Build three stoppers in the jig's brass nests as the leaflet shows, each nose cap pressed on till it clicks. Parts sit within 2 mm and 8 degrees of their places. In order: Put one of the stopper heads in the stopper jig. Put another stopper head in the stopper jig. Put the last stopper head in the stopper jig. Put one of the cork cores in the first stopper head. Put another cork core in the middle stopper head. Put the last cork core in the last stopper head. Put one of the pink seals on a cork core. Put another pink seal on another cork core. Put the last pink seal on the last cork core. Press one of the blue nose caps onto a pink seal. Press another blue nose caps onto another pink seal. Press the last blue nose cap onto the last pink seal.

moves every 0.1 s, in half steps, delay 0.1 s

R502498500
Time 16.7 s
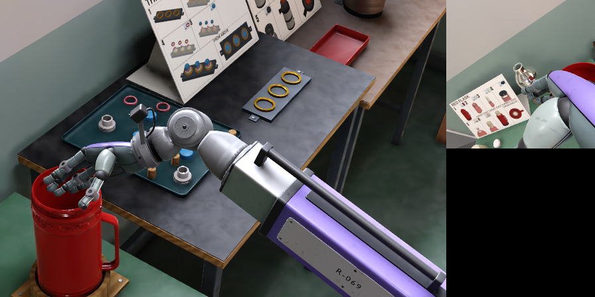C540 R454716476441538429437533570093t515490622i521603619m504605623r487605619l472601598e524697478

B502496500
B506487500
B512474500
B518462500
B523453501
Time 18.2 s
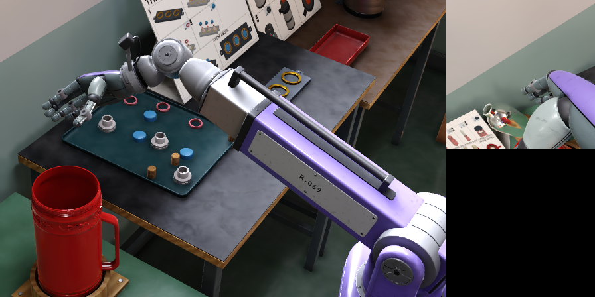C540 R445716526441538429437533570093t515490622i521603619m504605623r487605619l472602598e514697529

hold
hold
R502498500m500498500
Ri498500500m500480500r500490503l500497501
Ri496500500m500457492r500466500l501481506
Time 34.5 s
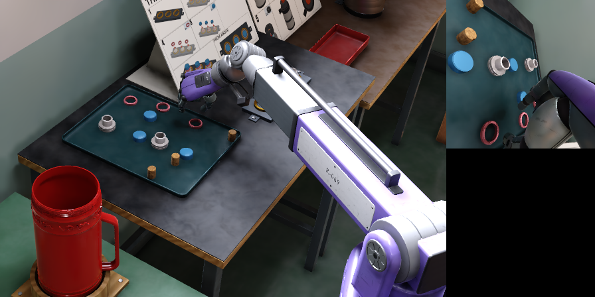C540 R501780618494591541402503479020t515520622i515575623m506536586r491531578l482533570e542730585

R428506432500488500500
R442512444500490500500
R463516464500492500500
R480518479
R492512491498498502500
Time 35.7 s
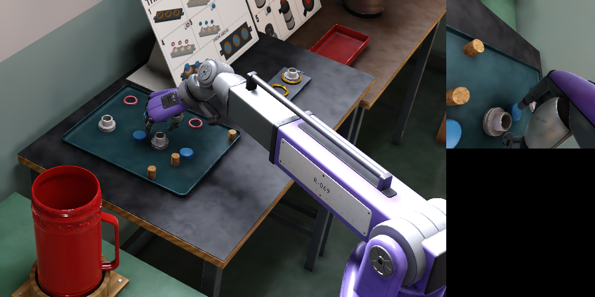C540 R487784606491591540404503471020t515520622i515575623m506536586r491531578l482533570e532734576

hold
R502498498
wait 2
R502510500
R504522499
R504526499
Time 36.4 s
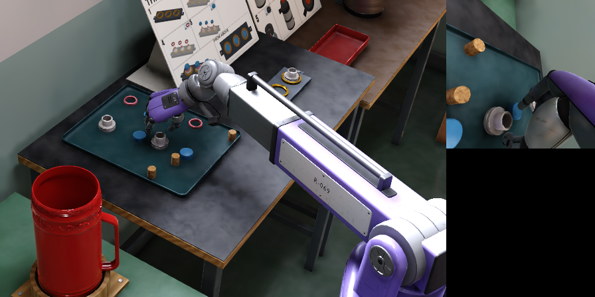C540 R488786606491591540404503471020t515520622i515575623m506536586r491531578l482533570e532736577

R502520500
hold
hold
R502498498
hold
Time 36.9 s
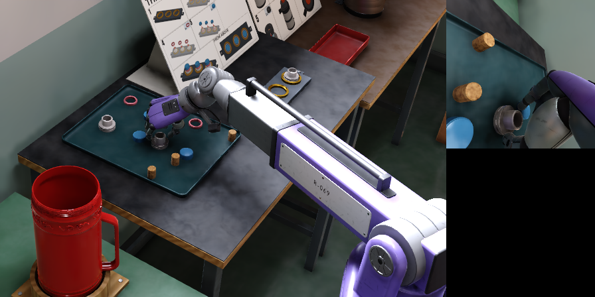C540 R488789606491591540404503471020t515520622i515575623m506536586r491531578l482533570e532738577

hold
R500500500t500504500i500498500
R500502500t500505500i500495500
Ri500492500
Rt499504500i500492500
Rt500504500i500497500
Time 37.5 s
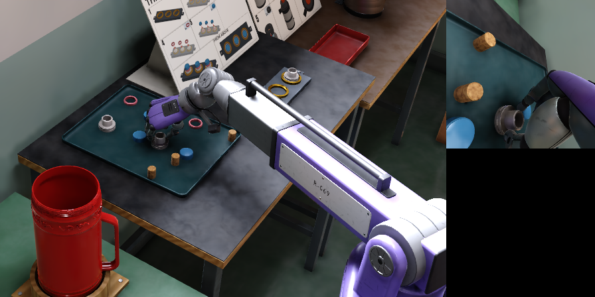C540 R488790606491591540404503471012t515525622i515568623m506536587r491531578l482533570e532739577

Rt500504500i501497500
R500490500t500500499i500499500
R504478501t500504498i500494499m500500499r500500499l501499500
R517462513500502500500t501509497i501490498m500498496r500499496l501499497
R536452526500506500500t501510497i502490498
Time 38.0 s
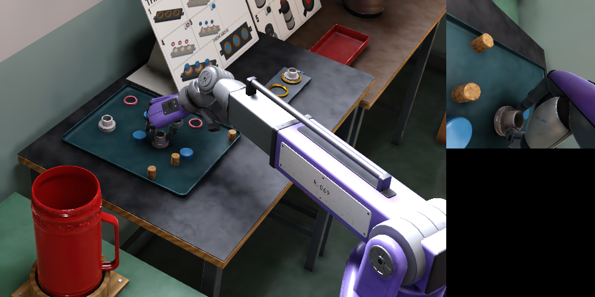C540 R489786607491591540404503472008t515527621i515565623m506536585r491531577l482532569e533735577

R560458547500510500500i501491498m500498496r500499496l502499496
R580470566500514500500m501498496r500499496l502500496
R590484576500514500500m501498496r500499496
R592492576500514500500m500499496r500499496l501499496
R594498576502514500500m500499496r500499496l500499496
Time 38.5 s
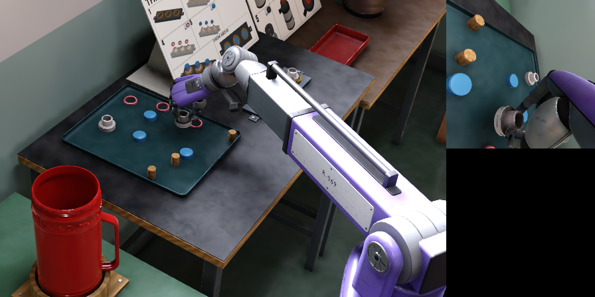C540 R506779621494591540402502481006t515528621i515565622m507533580r492530573l484531563e548730588

R596498577502514498500m500499496r500499496
R594498577500514498500m500499496r500499496l500500497
R592498576500514500500m500499496r500499496l501500498
R594498577502514500500
R594498576502514498500t501509498m500500497r500500496l500501498
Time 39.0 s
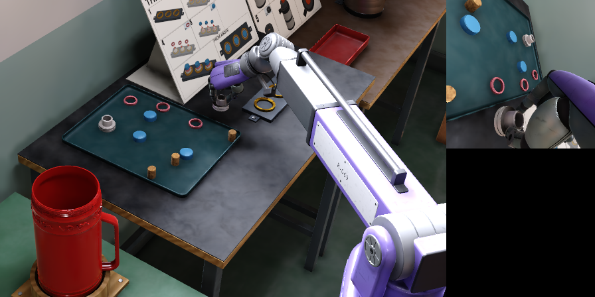C540 R529779640499591541400502492005t515528621i515565622m507532574r492528567l483530558e566730603

R592498576500514498500
R592498576500514500500
R594498576502514500500m500501497r500501497
R592500574502514498500
R582506566502512498500
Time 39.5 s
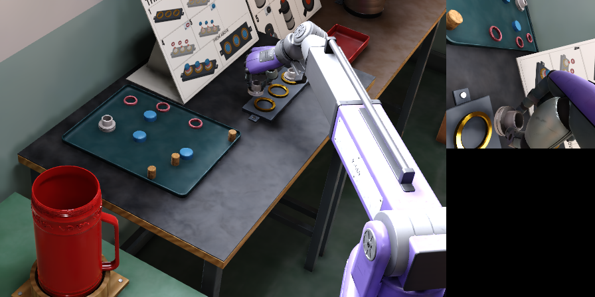C540 R555779661505591540400503505006t515528621i515565622m507533570r492529564l483531556e584730618

R566512555502510500500
R543516534502506500500
R524516518500504500500
R507510505
R500504500
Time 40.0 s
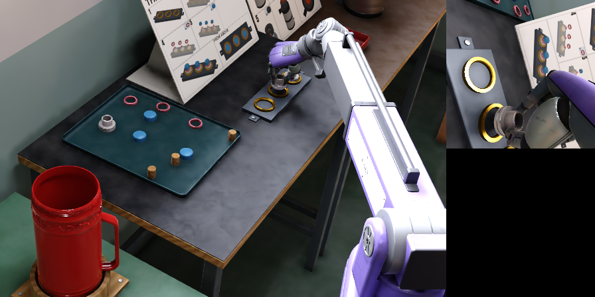C540 R565783670507591540401503510006t515528621i515565622m507533570r492529564l483531556e592733626

hold
hold
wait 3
R499498496
hold
hold
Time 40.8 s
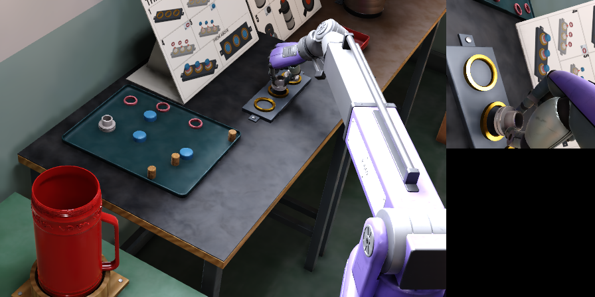C540 R565784670507591540401503510006t515528621i515565622m507533570r492529564l483531556e592734625

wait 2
R500502498
R500506498500500502500
R500510500501500504500
R500510500
R500510500
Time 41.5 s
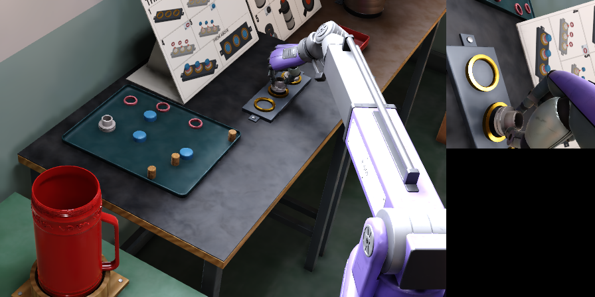C540 R565785670505591540401501510006t515528621i515565622m507533570r492529564l483531556e593736625

R500510498
R500510498
hold
R500504500
hold
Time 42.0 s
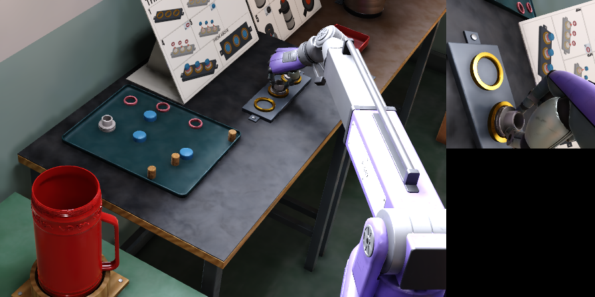C540 R565787670505591540401501510006t516527622i515564622m507533570r492529564l483531556e593738625

hold
hold
hold
R500498498
R499498496
R499500496
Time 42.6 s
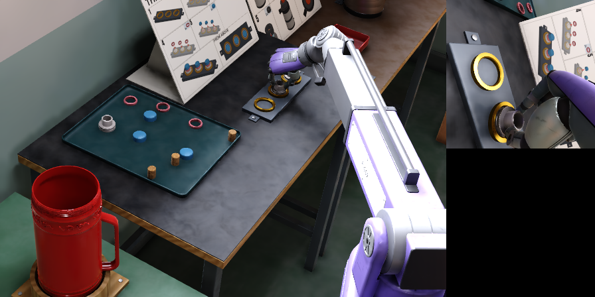C540 R565787669505591540401501510006t516528622i515564622m507533570r492529564l483531556e593737625

R500502498
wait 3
Rt500506499i501495499r500500499
Rt500501500i500499500r500500499
R500496498t500499500i500501500m499500500r499500500
Rm500500501r499500500
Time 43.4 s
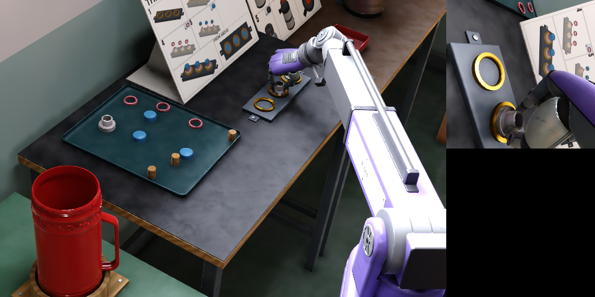C540 R565788669505591540401501510007t515527622i515566623m507533570r492529564l483531556e593738625

R500498498t500499500i500501500m501500500r500500499
R500496498t500499500m501500500r500500499
R500484498t500495500i500505500m500500501r500500501l500500501
R495470497i500504500r500500501
R479456488500498500500i500504500m499500503r500500503l500499504
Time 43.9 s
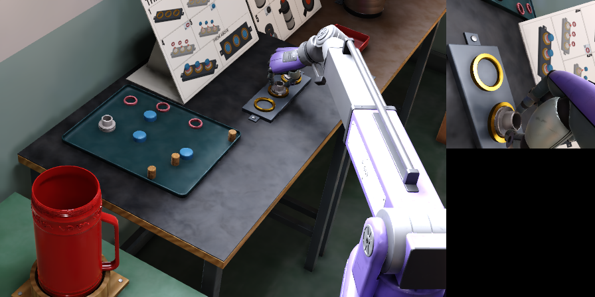C540 R565785669505591540401501510013t515523622i515570623m507533571r492529565l482531557e593735625

R457450478502494500500t500498500i500503500m500499507r500499506l500500508
R426458465502490500500i499503500m500501506r499502509l500500506
R406474455502488500500m500500508r499502508l500501508
R392488449500486500500i500502500m499503509l500501505
R390496448500486500500m499503508r500501504l500501506
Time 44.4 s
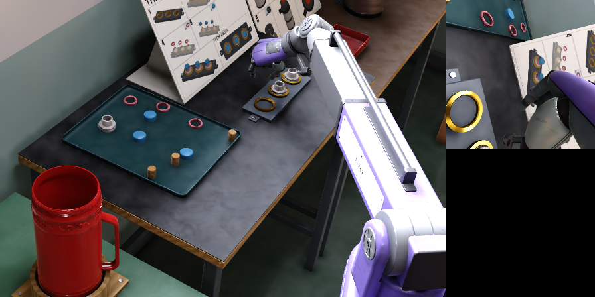C540 R547777661502591542400502502017t515521622i515573623m507533581r491531575l482531566e578729618

R390498450500486500500
R390498448502488500500l500501503
R392498449502488502500m500501501r500500501l500501502
R390498448500486502500
R392498449500486500500
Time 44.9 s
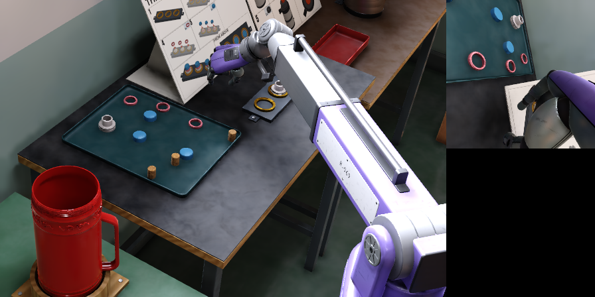C540 R516777647497591542401502490019t515521622i515574623m506536586r491531578l482533570e556729609

R392498449500486500500m500500501
R392498449502486502500
R392498449502486502500
R392498449502488500500
R392498449500488500500
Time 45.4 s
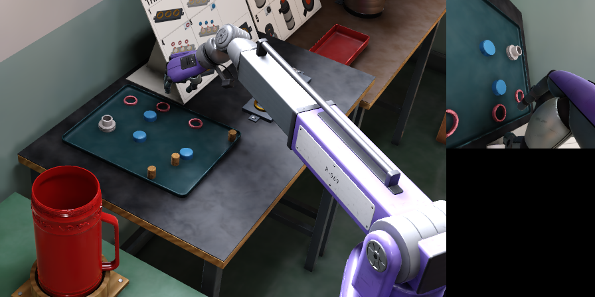C540 R491777636494590543402503480019t515521622i515574623m506536587r491531579l482533570e533728601

R392498449500486502500
R392500449500486502500
R392502449500486500500
R397504451502486500500
R410514458502488502500
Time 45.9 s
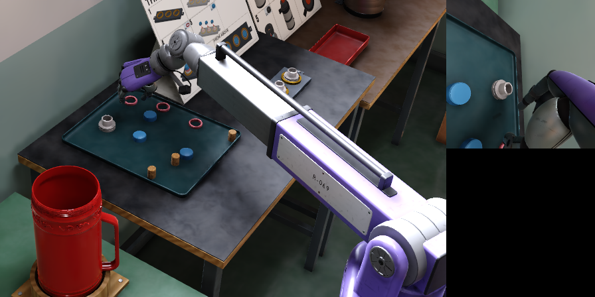C540 R464778624489590542405504468019t515521622i515574623m506536587r491531579l482533570e510729594

R428526465500490502500
R457530478
R480526490500496502500
R495514497
hold
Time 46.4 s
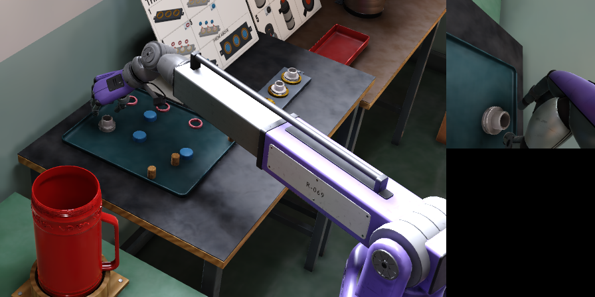C540 R453784619486590542407503464019t515521622i515574623m506536587r491531579l482533570e501735592

R504498497500500500500
hold
R502498500
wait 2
R502498502
hold
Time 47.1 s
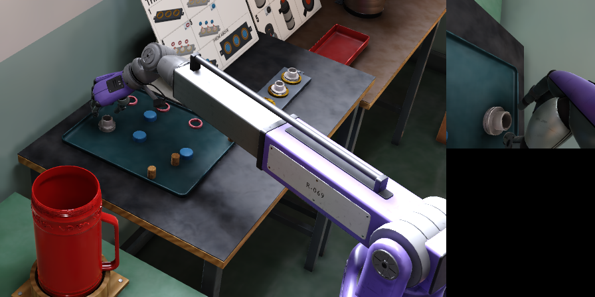C540 R453784619486590542407503464019t515521622i515574623m506536587r491531579l482533570e501735592

hold
hold
R504510499
R504522499
R504526499
R502518498
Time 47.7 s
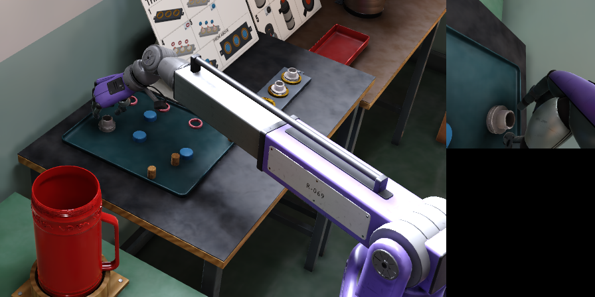C540 R454787619486590542407503464019t515521622i515574623m506536587r491531579l482533570e502738592

R502508498
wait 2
R502498500
hold
Rt500503500
R502500500t500507500i499496500
R500502498t500505500i500492500
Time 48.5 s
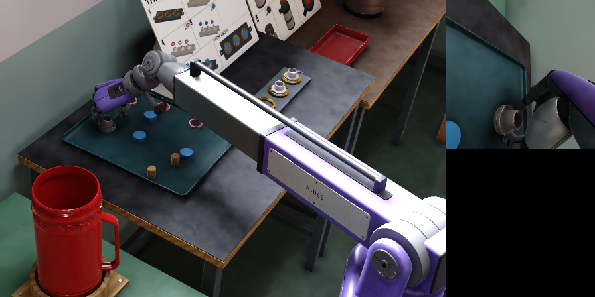C540 R454789619486590542407503464017t515523622i515574623m506536587r491531579l482533570e502739592

Rt500504500i500491500
Rt500503500i500498500
Rt500503500i500498500
R502492500t500504500i500498500
R504484499t500503499i500495499m500500499r500500499
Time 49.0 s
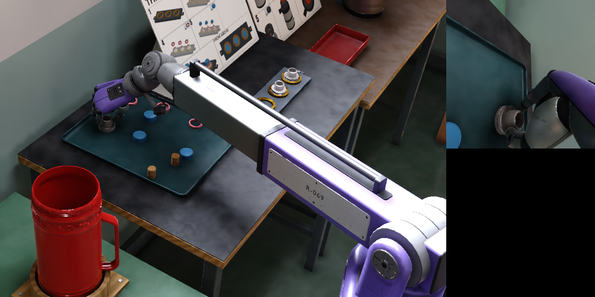C540 R454789619486590542407503464009t515528622i515567623m506536587r491531579l482533570e501739592

R513470504500502500500t500507498i501491499m500499496r500499496l501499498
R528456509500504500500t501509497i502489498m500498496l501499496
R554452516500508500500t501510497m500498496r500499496l502499496
R580462525500510500500t501511497i501489498m500498496r500499496l502499496
R600476532500512500500m500498496r500499496l502500496
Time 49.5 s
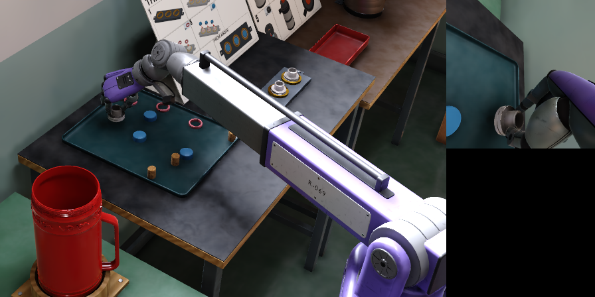C540 R464781622488590543405503468006t515529622i516565623m506534582r492530575l483531566e510732593

R608488534500512500500i501489498m500499496r500499496l501499496
R611494536500512500500t501510497m501499496r500499496l501499496
R611498536500512500500i501491498m501499496r500499496l500499496
R609498536500514498500t501509497m500499496r500499496
R611498536500514498500i501492499m500499496r500499496
